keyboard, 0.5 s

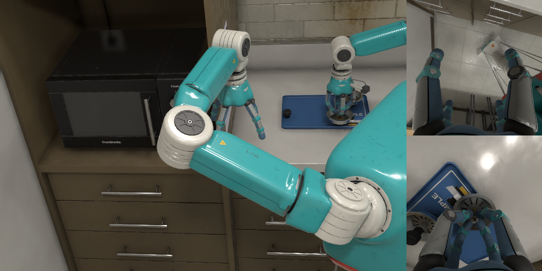R 346 1014 1547, 1 100 0, -100 1 0, 11, tips 0 -13 122, 12 0 122, 0 12 122, -12 0 122. L 10 768 1139, 0 100 0, 65 0 76, 126, tips 0 73 123, 73 0 123, 0 -73 123, -73 0 123. Base. Camera 1073, -5 57 82, 100 9 0

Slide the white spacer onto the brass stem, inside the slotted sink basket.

R> f11 x11
